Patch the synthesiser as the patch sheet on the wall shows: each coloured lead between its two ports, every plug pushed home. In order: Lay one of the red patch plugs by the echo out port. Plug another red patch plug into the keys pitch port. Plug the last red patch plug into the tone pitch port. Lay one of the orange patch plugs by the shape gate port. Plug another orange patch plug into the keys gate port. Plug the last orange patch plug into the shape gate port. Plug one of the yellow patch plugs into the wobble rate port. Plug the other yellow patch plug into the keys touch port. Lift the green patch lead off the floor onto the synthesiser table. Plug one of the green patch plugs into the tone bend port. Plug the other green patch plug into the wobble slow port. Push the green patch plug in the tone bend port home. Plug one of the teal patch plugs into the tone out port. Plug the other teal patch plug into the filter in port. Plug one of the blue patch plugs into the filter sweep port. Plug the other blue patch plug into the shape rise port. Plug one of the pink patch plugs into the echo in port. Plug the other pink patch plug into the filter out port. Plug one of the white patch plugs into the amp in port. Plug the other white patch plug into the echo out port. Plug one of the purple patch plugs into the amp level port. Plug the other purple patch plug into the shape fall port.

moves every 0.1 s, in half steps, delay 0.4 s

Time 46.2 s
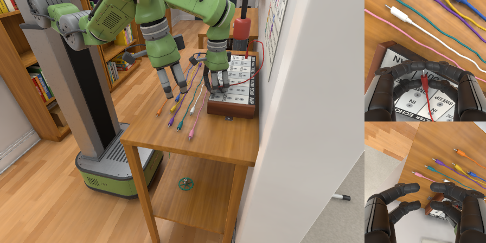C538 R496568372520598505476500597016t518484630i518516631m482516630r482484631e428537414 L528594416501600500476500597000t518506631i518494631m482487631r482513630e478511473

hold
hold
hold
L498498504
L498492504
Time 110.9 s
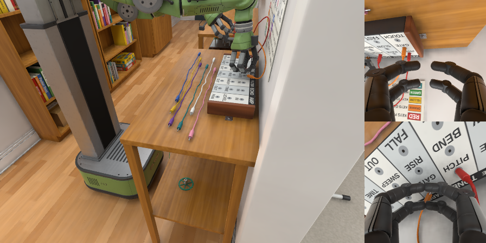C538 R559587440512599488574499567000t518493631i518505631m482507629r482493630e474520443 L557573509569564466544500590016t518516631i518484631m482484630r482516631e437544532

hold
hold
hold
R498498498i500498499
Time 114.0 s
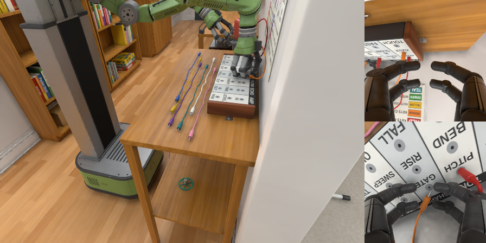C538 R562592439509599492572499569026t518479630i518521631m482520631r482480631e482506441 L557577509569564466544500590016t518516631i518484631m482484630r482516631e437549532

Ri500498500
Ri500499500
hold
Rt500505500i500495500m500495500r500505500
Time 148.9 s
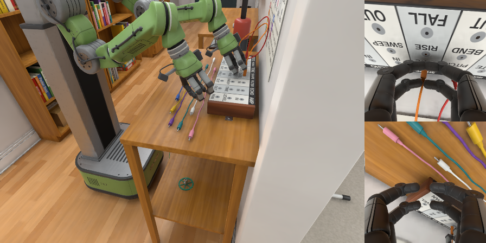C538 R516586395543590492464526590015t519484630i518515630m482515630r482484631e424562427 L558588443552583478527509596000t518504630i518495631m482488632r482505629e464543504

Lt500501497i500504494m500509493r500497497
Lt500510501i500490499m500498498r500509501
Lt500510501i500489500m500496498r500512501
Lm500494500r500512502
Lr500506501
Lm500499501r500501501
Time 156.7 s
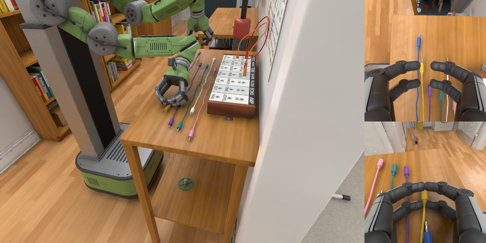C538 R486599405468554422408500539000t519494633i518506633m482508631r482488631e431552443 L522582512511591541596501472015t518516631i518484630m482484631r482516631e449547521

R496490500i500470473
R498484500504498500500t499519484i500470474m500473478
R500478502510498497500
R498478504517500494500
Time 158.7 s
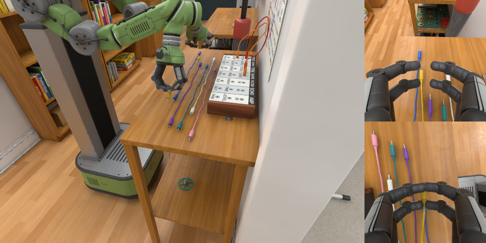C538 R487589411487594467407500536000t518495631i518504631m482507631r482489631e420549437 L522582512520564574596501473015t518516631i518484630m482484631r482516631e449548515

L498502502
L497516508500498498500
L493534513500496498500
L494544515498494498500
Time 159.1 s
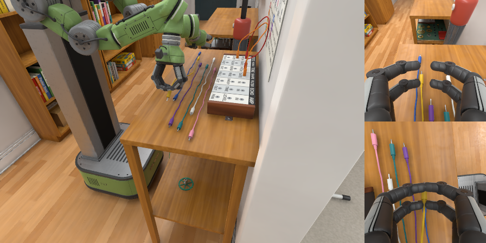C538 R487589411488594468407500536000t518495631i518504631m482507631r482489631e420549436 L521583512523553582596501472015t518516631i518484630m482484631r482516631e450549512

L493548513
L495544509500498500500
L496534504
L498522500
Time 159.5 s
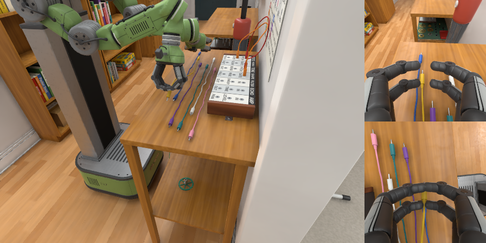C538 R487589411488594468407500536000t518495631i518504631m482507631r482489631e420549436 L521588513522553582597500474015t518516631i518484630m482484631r482516631e449550513

L498516500
L504508500
L512504497
L514504496
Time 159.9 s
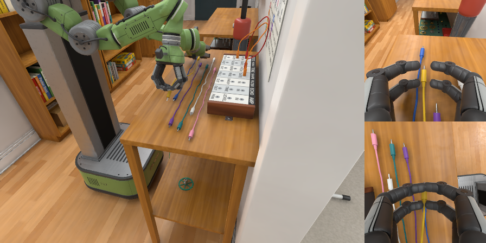C538 R487589411488594468407500536000t518495631i518504631m482507631r482489631e420549436 L520596515520553582597500476015t518516631i518484630m482484631r482516631e450551513

L514504496
L514502496
L514502498
L508504499
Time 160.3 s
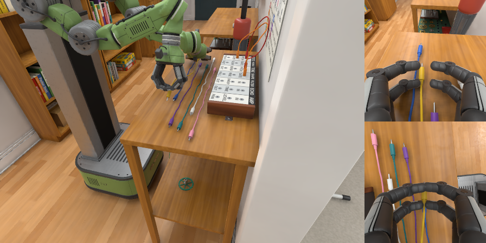C538 R487589411488594468407500536000t518495631i518504631m482507631r482489631e420549436 L522598514521553582597500476015t518516631i518484630m482484631r482516631e451551512

L500506500
hold
L498502500
hold
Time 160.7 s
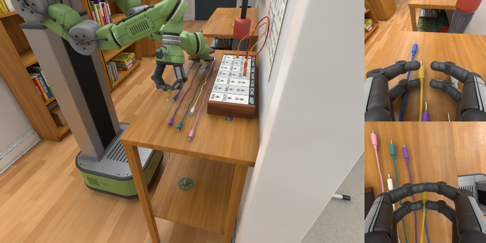C538 R487589411488594468407500536000t518495631i518504631m482507631r482489631e420549436 L525599514520553582597500476015t518516631i518484630m482484631r482516631e454550510

Lm500499500
Lt500497500i500503500m500503500r500497500
Lt500495500i500505500m500505500r500495500
Lt500495500r500495500
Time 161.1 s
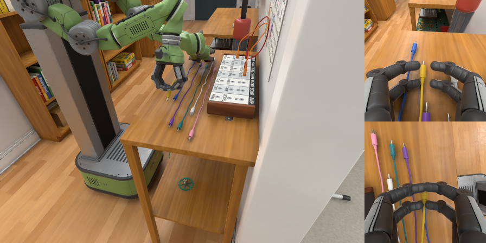C538 R487589411488594468407500536000t518495631i518504631m482507631r482489631e420549436 L525600514521553582597500476015t518516631i518484630m482484631r482516631e454550510

Lt500496500i500505500m500506500r500495500
Lt500497500i500505500m500506499r500495500
Lt500497500i500505500m500506499r500495500
Lt500496500i500505500m500506499r500495500
Lt500496500i500505500m500503500r500495500
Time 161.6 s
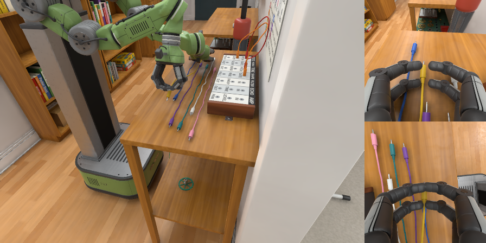C538 R487589411488594468407500536000t518495631i518504631m482507631r482489631e420549436 L525600513521553582597500476007t518511631i518488631m482486631r482512631e454550510

Lt500496500i500505500m500501500r500500499
Lt500495499i500506499m500501499
Lt500494499r500501499
Lt500498498i500503498m500502499r500498499
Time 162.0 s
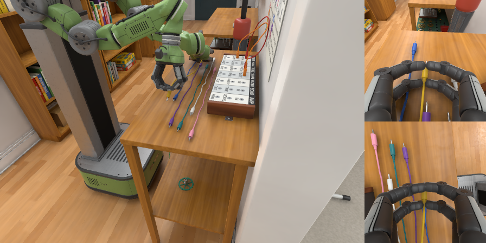C538 R487589411488594468407500536000t518495631i518504631m482507631r482489631e420549436 L525600513521553582597500476000t518508631i518493631m482489631r482508631e454550510

Lt500494494i500511492m500510495r500490495
Lt500487489i500521484m500520488r500481488
Lt500481484i500528475m500528479r500474479
Lt500480484i500529474m500529477r500473477
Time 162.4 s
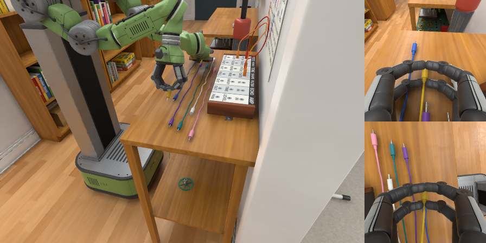C538 R487589411488594468407500536000t518495631i518504631m482507631r482489631e420549436 L525600513521553582597500476000t518506633i518494633m482488631r482508631e454550510

hold
R502498502 L498496502i500529475
R504498502502502500500 L498488502498500498500
R504498504502504500500 L500480504492498499500
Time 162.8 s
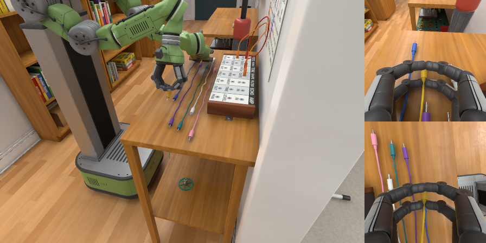C538 R487589411488594468407500536000t518495631i518504631m482507631r482489631e420549436 L525600513521553582597500476000t518505631i518495631m482489631r482506630e454550510

R504496504502504498500e506488499 L500476504486496502500e499500506
R506494503502504498500e506488499 L501478506482496502500e499498512
R506496503504504498500e510490499 L501482508478494504500e499498508
R509496505504504498500e506498499 L503484508474492505500e504492514
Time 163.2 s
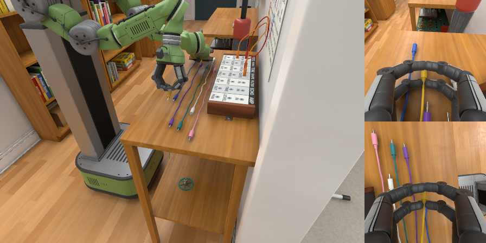C538 R488589411487594468407500537000t518495631i518504631m482507631r482489631e421548436 L525599513521554582597500476000t518504631i518495631m482489631r482506630e454550510

R509496505502504500500 L503484508472492503500
R508496503502506500500 L503486508472494503500
R506496503502506498500 L503486506472494505500
R506496503502504498500 L503484506472492505500
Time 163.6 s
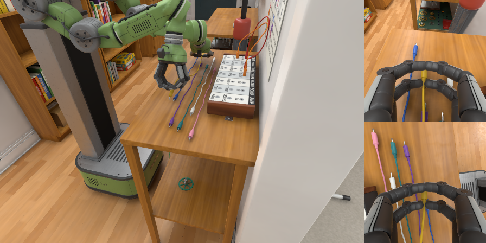C538 R489588412487595470408500540000t518495631i518504631m482506631r482489631e422546436 L526595514517565574598499479000t518504631i518495631m482489631r482506630e453550513

R506496503504504498500 L501484508472492505500
R508496503504504498500 L501486508472494505500
R508496503502504498500 L503486506472494505500
R507496505502506500500 L503486506474492505500
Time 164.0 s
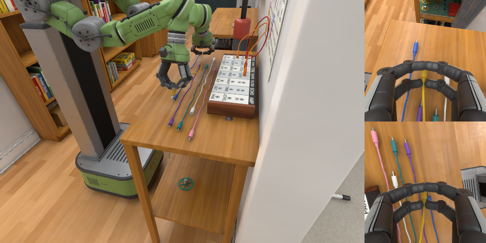C538 R491588412487595473410500543000t518495631i518504631m482506631r482489631e425546436 L527592515511579560599498484000t518504631i518495631m482489631r482506630e453548517

R507496505504506498500 L502484504474490503500
R509494507506510495500 L500486502474488501500
R509492511507516493500 L500486502476484501500
R512488515509522489500 L502484500478478498500
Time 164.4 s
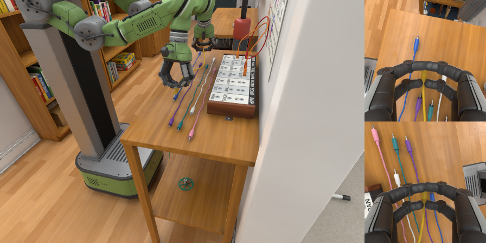C538 R494587413487596475411500546000t518495631i518504631m482506631r482489631e427545435 L527590516505590543599499490000t518504631i518495631m482489631r482506630e454546520

R512486519513526487500 L502484496479472496500
R512484519513528487500 L501484494479470494500
R512484521514530484500 L501486492481470494500
R512484521514532484500 L501486492481468494500
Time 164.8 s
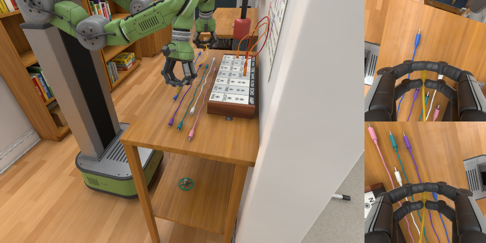C538 R496586415488597480415501553000t518495631i518504631m482506631r482489631e429545435 L528587516501597525600499499000t518504631i518495631m482489631r482506630e455543523

R513486523514532484500 L501484492481468494500
R513486523515532486500 L501484492479470494500
R513484523515530486500 L503484492481470494500
R515486523512528485500 L503486492481470494500
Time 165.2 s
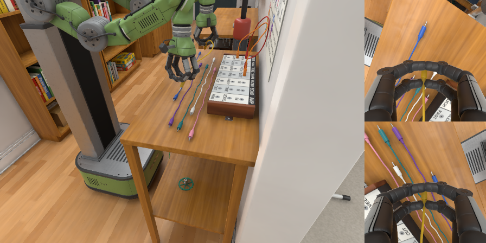C538 R499583419496599490428503570000t518495631i518504631m482506631r482489631e429546434 L528584514501599510598497521000t518504631i518495631m482489631r482506630e455540526

R514488521510528483500 L505488489483470494500
R516490520510526479500 L506490485485472492500
R516492520508522477500 L508492483487474489500
R518496520505518475500 L508494483489476489500
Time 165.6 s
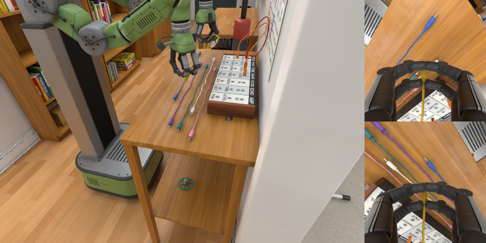C538 R503580425505600501447502585000t518495631i518504631m482506631r482489631e429549434 L529581512504600496590498544000t518504631i518495631m482489631r482506630e453539528

R518496520505518473500 L510494483491476487500
R518496518505518473500 L510496481493476487500
R518496518505518473500 L510496481491476487500
R518496520503518474500 L512494479491476487500
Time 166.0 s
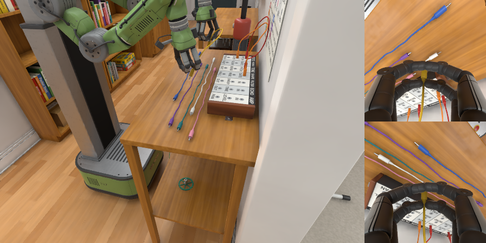C538 R507579429521598505465503594000t518495631i518504631m482506631r482489631e427555434 L531579509512598487578499562000t518504631i518495631m482489631r482506630e451540529

R518498518503518474500 L512494481491476487500
R518498518505516473500 L510496481491476489500
R520496518505516473500 L512496481491476487500
R520496520503518474500 L512496479493476487500
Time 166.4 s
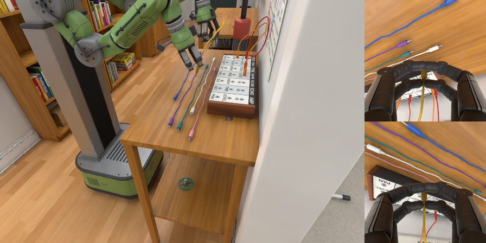C538 R512578433540592504478505598000t518495631i518504631m482506631r482489631e421560436 L534578505524596483565497576000t518504631i518495631m482489631r482506630e447542529

R520496518503518474500 L512496481493476487500
R518496518503518474500 L514494480491478487500
R518498518503516474500 L516498480491478489500
R516498514504514477500 L522502480493482491500
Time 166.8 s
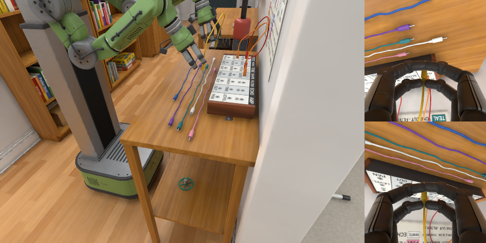C538 R517577438557582501492505600000t518495631i518504631m482506631r482489631e414562438 L538577500536592482550497587000t518504631i518495631m482489631r482506630e444544528

R511498511502510484500 L530506481495486492500
L535512486497492494500
R500500502502502496500 L533518488
L521518492
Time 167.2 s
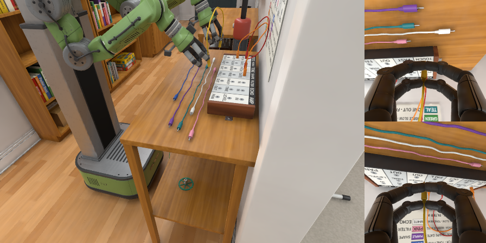C538 R523576441571570494506502600000t518495631i518504631m482506631r482489631e408563439 L541576496546587484534499594000t518504631i518495631m482489631r482506630e443546528

R498498500500500500500 L512514497
L504508500
hold
hold
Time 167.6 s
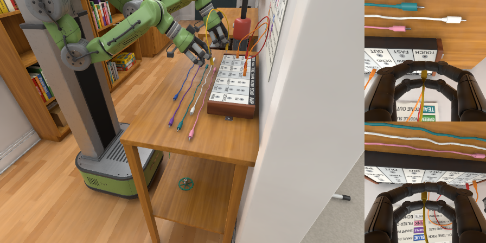C538 R525575443576564492511500599000t518495631i518504631m482506631r482489631e406563439 L549579492550585485528500596000t518504631i518495631m482489631r482506630e447546526

hold
hold
hold
L498502500496500496500
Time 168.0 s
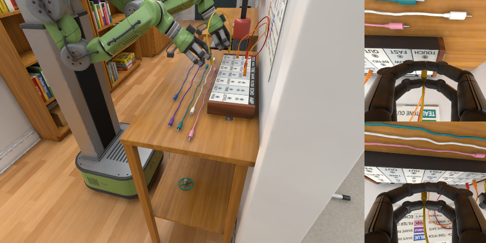C538 R524575443576564492511500599000t518495631i518504631m482506631r482489631e406563439 L551581492551585485528500596000t518504631i518495631m482489631r482506630e448547525

L498508502491500493500
L496510502493500495500
L496510502
L498508500
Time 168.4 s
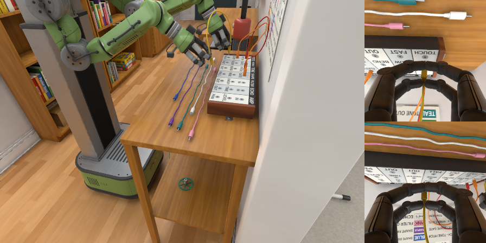C538 R525575443576564492511500599000t518495631i518504631m482506631r482489631e406563439 L551581492551585485528500596000t518504631i518495631m482489631r482506630e448547525

L500508500
L498508498
L498510500
L496510500
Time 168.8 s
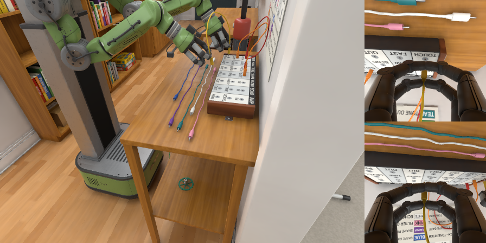C538 R524575443576564492511500599000t518495631i518504631m482506631r482489631e406563439 L551583492553583482528503596000t518504631i518495631m482489631r482506630e446548527

L496510500
L498510500
hold
hold
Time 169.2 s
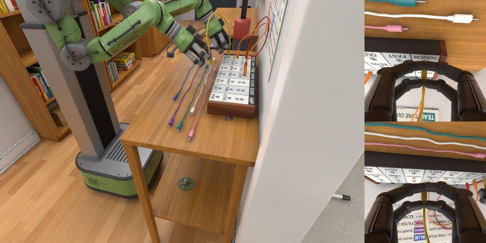C538 R525575443576564492511500599000t518495631i518504631m482506631r482489631e406563439 L551585492553583482528503596000t518504631i518495631m482489631r482506630e445549527

hold
hold
hold
L498510502
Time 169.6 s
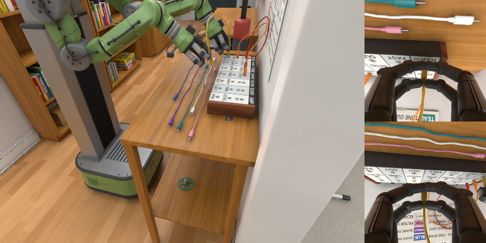C538 R524575443576564492511500599000t518495631i518504631m482506631r482489631e406563439 L551586492554582482528503596000t518504631i518495631m482489631r482506630e445549527

L498518502
L496526500
L496532500500500502500
L494534503m500530477r500473478
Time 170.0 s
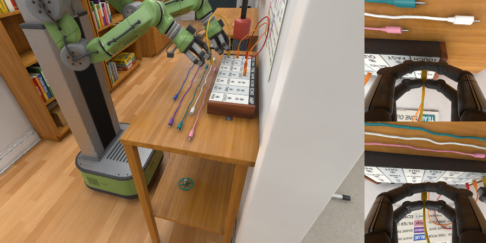C538 R524575443576564492511500599000t518495631i518504631m482506631r482489631e406563439 L551586492554582482528503596000t518504631i518495631m482489631r482506630e445549527

L494530503
L492530503
hold
L494520503
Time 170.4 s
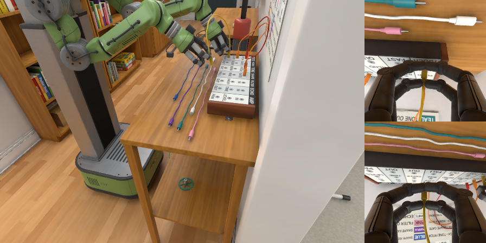C538 R524575443576564492511500599000t518495631i518504631m482506631r482489631e406563439 L551588492554582481528504596000t518504631i518495631m482488631r482507630e445550527

L494512503
L496506502
L498502500
R498498500 L498502500
